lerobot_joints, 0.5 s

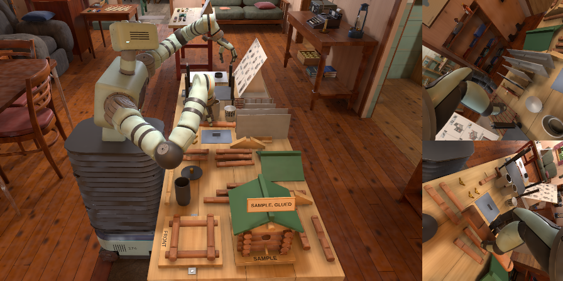R joints 71 66 -24 123 135 -114 12, 447 -181 219, 22 -24 -95, 0 97 -24, 20, tips 13 23 104, 18 55 105, 4 56 105. L joints 98 82 -46 110 121 -102 71, 531 230 330, 0 0 -100, -96 26 0, 33, tips 13 -17 105, 18 -62 105, 4 -62 105. Torso joints 149. Base. Camera 446 -1180 836, 0 82 -58, 100 0 0
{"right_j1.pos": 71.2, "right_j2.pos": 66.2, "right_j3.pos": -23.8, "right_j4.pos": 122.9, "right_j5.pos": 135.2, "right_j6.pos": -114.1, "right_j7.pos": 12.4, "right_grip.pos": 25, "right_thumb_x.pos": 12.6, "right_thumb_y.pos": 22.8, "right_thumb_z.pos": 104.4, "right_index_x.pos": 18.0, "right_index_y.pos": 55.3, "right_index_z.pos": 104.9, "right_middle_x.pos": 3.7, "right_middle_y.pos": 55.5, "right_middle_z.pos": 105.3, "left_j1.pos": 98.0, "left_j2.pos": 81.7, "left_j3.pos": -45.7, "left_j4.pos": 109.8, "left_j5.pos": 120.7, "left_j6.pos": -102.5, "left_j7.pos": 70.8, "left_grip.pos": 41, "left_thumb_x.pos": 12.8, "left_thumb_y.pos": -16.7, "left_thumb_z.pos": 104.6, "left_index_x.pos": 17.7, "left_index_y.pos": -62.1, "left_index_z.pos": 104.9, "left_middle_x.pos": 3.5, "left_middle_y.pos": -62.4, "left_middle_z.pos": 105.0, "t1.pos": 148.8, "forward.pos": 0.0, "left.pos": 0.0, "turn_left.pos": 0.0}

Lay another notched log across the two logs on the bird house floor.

{"right_j1.pos": 36.4, "right_j2.pos": 82.5, "right_j3.pos": 7.4, "right_j4.pos": 119.0, "right_j5.pos": 146.4, "right_j6.pos": -115.3, "right_j7.pos": -12.0, "right_grip.pos": 7, "right_thumb_x.pos": 13.7, "right_thumb_y.pos": 37.3, "right_thumb_z.pos": 100.3, "right_index_x.pos": 17.7, "right_index_y.pos": 47.4, "right_index_z.pos": 102.9, "right_middle_x.pos": 3.3, "right_middle_y.pos": 49.6, "right_middle_z.pos": 103.3, "left_j1.pos": 97.9, "left_j2.pos": 81.5, "left_j3.pos": -45.8, "left_j4.pos": 109.6, "left_j5.pos": 120.6, "left_j6.pos": -102.4, "left_j7.pos": 70.8, "left_grip.pos": 42, "left_thumb_x.pos": 12.4, "left_thumb_y.pos": -16.1, "left_thumb_z.pos": 103.8, "left_index_x.pos": 17.7, "left_index_y.pos": -62.3, "left_index_z.pos": 104.8, "left_middle_x.pos": 3.6, "left_middle_y.pos": -62.6, "left_middle_z.pos": 105.0, "t1.pos": 149.5, "forward.pos": 0.0, "left.pos": 0.0, "turn_left.pos": 0.0}
